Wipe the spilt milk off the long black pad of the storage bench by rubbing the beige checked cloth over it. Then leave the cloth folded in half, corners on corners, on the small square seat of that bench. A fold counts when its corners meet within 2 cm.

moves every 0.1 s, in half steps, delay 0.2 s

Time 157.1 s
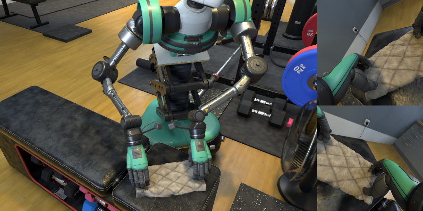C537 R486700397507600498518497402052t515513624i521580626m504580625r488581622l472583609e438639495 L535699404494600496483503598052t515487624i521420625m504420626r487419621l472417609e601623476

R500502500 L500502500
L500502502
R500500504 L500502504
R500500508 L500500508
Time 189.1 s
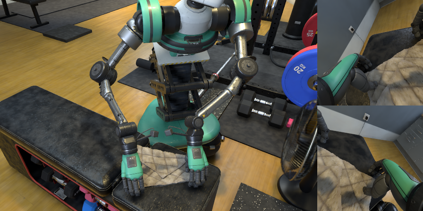C537 R481703390507600503516502401049t515514624i521579625m504578625r488580622l472581609e439636487 L531701398493600500484499599050t515485624i521420625m504420625r487420621l472418609e591625476

Rt500506500m500496500 L500506500i500505500r500505500l500506500
Ri500495500m500496500r500494500l500495500 Lt500495500i500505500m500505500r500505500
Ri500494500m500495500r500494500l500495500 Li500505500r500505500l500506500
Rt500501500i500494500m500496500r500494500l500495500 Li500504500r500505500l500506500
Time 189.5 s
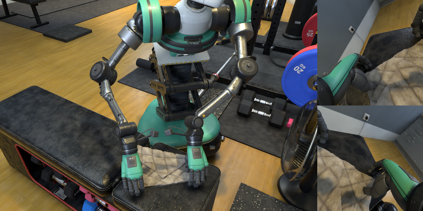C537 R481703391507600504516502401046t515515625i521575626m504576625r488575622l472577609e439636487 L531701398493600500484499599047t514485624i521425625m504421625r487424621l472424609e591625476

R498506500i500495500m500496500r500494500l500495500 Lt501495500i500504500m500504500r500505500
Ri500494500m500495500r500494500l501495500 Lt501500500i500504500m500504500r500505500l500505500
Ri500494500m500495500r500494500l501495500 Li500504500r500505500l500505500
R500506502i500494500m500495500r500494500l500495500 Li500504500m500504500r500505500l500505500
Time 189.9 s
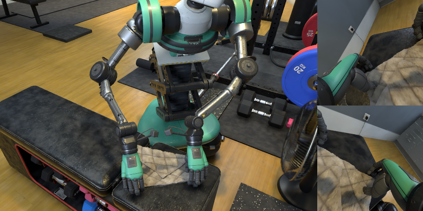C537 R481703391507600504516503401041t515515624i521569626m504573625r488568622l472571609e438636487 L531701398493600500484498599044t514485624i521429625m504423625r487430621l472429609e591625476

Rt500501500i500494500m500495500r500494500l500495500 Lt501499500i500504500m500504500r500505500l500505500
Ri500494500m500495500r500494500l500495500 Li500504500r500505500l500505500
Ri500494500m500495500r500494499l500495500 Li500504500m500504500r500505500l500505500
Ri500494500m500495500r500494499l500495500 Li500504500m500504500r500505500l500505500
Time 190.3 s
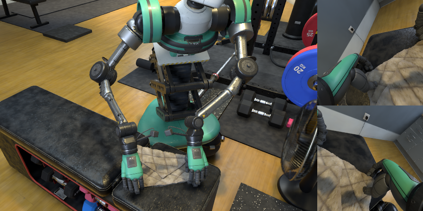C537 R481703391507600504516503401035t515515624i521561626m504567625r488561622l472565609e438636487 L531701398493600500485499599041t514486624i521434625m504425625r487436621l472435609e591625476

R500508502i500494500m500495500r500494500l500495500 Li500504500m500504500r500505500l501505500
Ri500493499m500495500l500495500 Li500505500m500504500r500505500l501505500
Ri500493499m500495500r500495500l500495500 Li500505500m500504500r500505500l500505500
Ri500494499m500495500r500494500l500495500 Li500505500m500504500r500505500l500505500
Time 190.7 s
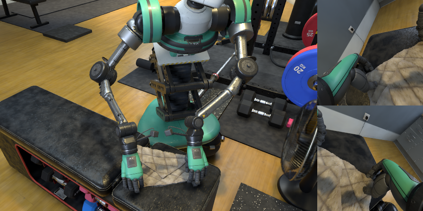C537 R481703391507600504516503401027t515515624i521553626m504561625r488553622l472558609e438636487 L531701398493600500485499599036t514486624i521440625m504428625r487443621l473442609e591625476

Ri500495499m500495500l500495500 L500508502i500505500m500505500r500505500l500505500
Rm500495500l500494500 Li500505500r500505500l500505500
Rm500495500 Li500505500m500505500r500505500l500504500
Rm500495500 Li500506500m500505500r500505500
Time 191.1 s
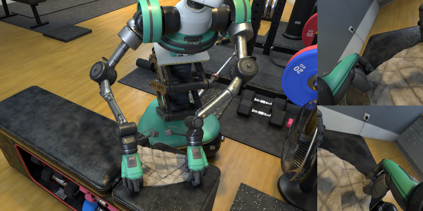C537 R481703391507600504516502401022t515515624i521547625m504556625r488548622l472553609e439636487 L531701398493600500485499599033t514486624i521445626m504430625r487448622l472448609e591625476

Rm500495500 L500506502i500506499
Rm500495500 Li500505499m500505500
Rm500494500 Lm500505500
Rt501523497i499494497m500497498 L500508502m500505500
